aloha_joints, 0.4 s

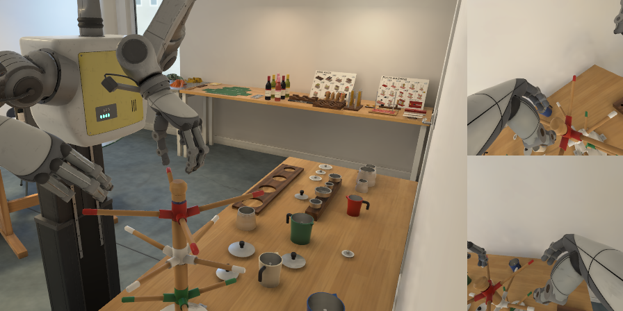R joints -19 81 30 111 -71 56 -155, 464 -402 492, 5 64 -77, 100 -9 -1, 58, tips 13 14 134, 26 88 136, 7 88 135, -11 43 71. L joints 138 16 -109 122 80 -57 137, 462 -170 449, 0 0 -100, -100 -1 0, 50, tips 13 -18 134, 25 -84 135, 7 -84 135, -11 -44 72. Torso joints 903. Base. Camera 905 -744 727, -45 83 -34, 87 48 2
[2.414, 0.275, -1.901, 2.134, 1.390, -1.002, 2.397, 0.48, 0.013, -0.018, 0.134, 0.025, -0.084, 0.135, 0.007, -0.084, 0.135, -0.011, -0.044, 0.072, -0.338, 1.405, 0.517, 1.934, -1.232, 0.979, -2.705, 0.56, 0.013, 0.014, 0.134, 0.026, 0.088, 0.136, 0.007, 0.088, 0.135, -0.011, 0.043, 0.071, 0.903, 0.000, 0.000, 0.000]

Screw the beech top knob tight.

[2.414, 0.275, -1.901, 2.134, 1.390, -1.002, 2.396, 0.40, 0.014, -0.023, 0.134, 0.025, -0.079, 0.135, 0.007, -0.079, 0.134, -0.010, -0.044, 0.071, -0.337, 1.406, 0.516, 1.933, -1.233, 0.979, -2.705, 0.56, 0.012, 0.014, 0.134, 0.026, 0.088, 0.136, 0.007, 0.088, 0.135, -0.011, 0.043, 0.071, 0.903, 0.000, 0.000, 0.000]
